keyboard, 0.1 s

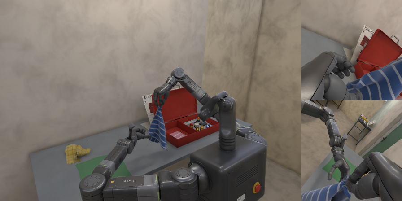R 52 437 1119, -17 98 -14, -79 -22 -57, 0, tips 9 40 124, 18 43 123, 4 53 128, -13 47 122, -28 49 109. L -33 600 1080, 80 27 53, 55 0 -84, 44, tips 15 -17 124, 21 -77 125, 4 -77 125, -13 -77 121, -28 -79 109. Base. Camera 782, 0 34 94, 100 1 0

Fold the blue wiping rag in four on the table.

L> d3 f1 w2
